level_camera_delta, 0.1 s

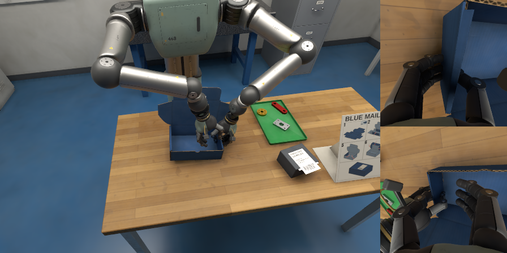R 66 749 634, 26 96 1, -96 26 -7, 50, tips 0 -35 145, 23 33 147, 0 33 147, -23 33 147. L 109 836 689, -30 95 -3, -95 -30 -7, 4, tips 0 14 143, 23 -8 143, 0 -7 144, -23 -7 143. Base. Camera 869, -3 72 69, 100 4 0

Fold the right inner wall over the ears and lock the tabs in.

R504505500500500500501t500500500i500499500m500500500r500500500 L501502500500500500496t500480489i500511495m500509496r500507497 B500500500
